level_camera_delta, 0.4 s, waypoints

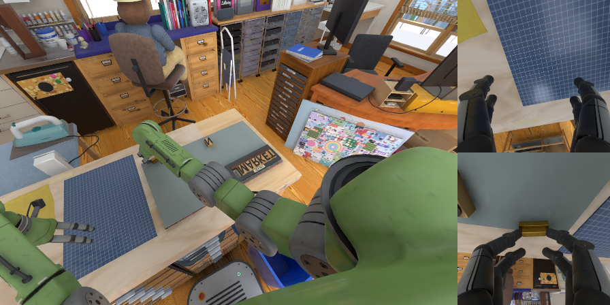R -362 653 506, -32 89 32, -71 0 -70, 37, tips 18 -26 147, 18 27 147, -18 22 146, -18 -23 147. L -521 601 118, -1 100 1, 96 1 27, 126, tips 18 74 147, 18 -74 147, -18 -74 147, -18 74 147. Base. Head -26 51. Camera 696, 0 78 62, 100 0 0

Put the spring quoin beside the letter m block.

R500498500500500500484t500510497i500484496m500489497r500511496 L500500500500500500500 B500500500 E504500
